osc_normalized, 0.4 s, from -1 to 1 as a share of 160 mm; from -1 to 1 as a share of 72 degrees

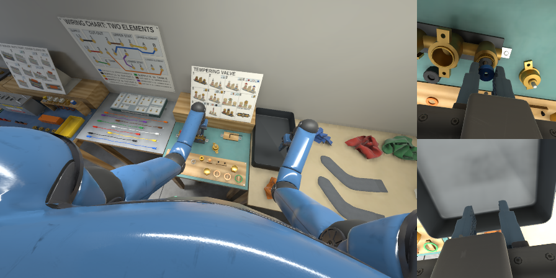R 530 -361 141, 0 0 -100, 0 -100 0, 36. L 579 159 100, 0 0 -100, -1 -100 0, 23. Base. Head 11 60. Camera 95 13 882, 49 9 -87, 19 -98 0

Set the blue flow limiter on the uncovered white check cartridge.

[0.000, 0.000, 0.000, 0.000, 0.000, 0.000, 0.24, 0.007, 0.007, -0.052, 0.000, 0.000, 0.000, 0.57, 0.000, 0.000, 0.000, 0.000, 0.000]
